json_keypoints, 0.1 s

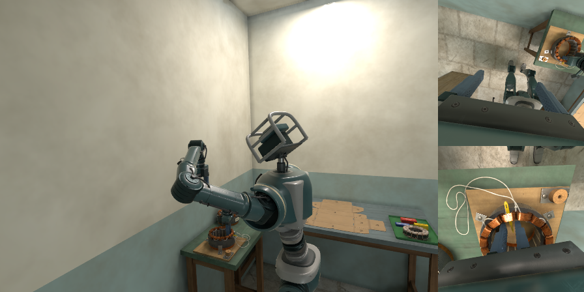R 412 -170 91, 1 0 -100, -21 98 0, 18. L 352 201 466, 0 0 -100, 0 -100 0, 110. Base. Camera -259 1061 791, 50 -86 -11, -87 -49 -5
{"right": {"points": [411.7, -170.0, 210.9, 416.3, -188.5, 91.0, 408.4, -151.6, 90.9]}, "left": {"points": [352.0, 201.1, 586.1, 351.9, 136.2, 466.1, 351.8, 266.2, 466.1]}, "base": [0.0, 0.0, 0.000]}

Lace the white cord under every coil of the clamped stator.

{"right": {"points": [413.3, -169.2, 227.9, 417.9, -188.2, 107.9, 409.8, -150.2, 107.9]}, "left": {"points": [351.2, 201.1, 586.5, 351.2, 136.2, 466.4, 351.2, 266.2, 466.5]}}
